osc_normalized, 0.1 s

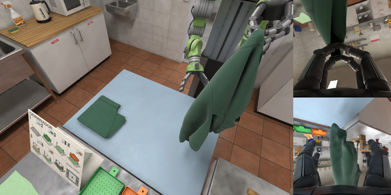R 531 -31 1159, 71 41 -57, -50 86 0, 126, tips 18 -74 147, 18 74 147, -18 74 147, -18 -74 147. L 672 99 1567, 92 1 -38, 10 96 27, 0, tips 17 1 142, 18 -9 147, -18 -8 147, -18 4 143. Base. Camera 1151 22 1764, -55 -32 -77, -51 86 1

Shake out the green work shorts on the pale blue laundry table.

[0.000, 0.000, 0.000, 0.000, 0.000, 0.000, -1.00, 0.000, 0.000, 0.000, 0.000, 0.000, 0.000, 0.000, 0.000, 0.000, 0.000, 0.000, 0.000, -0.002, 0.002, -0.007, -0.070, 0.009, 0.038, 1.00, 0.000, 0.000, 0.000, 0.000, 0.000, 0.000, 0.000, 0.000, 0.000, 0.000, 0.000, 0.000, 0.000, 0.000, 0.000]
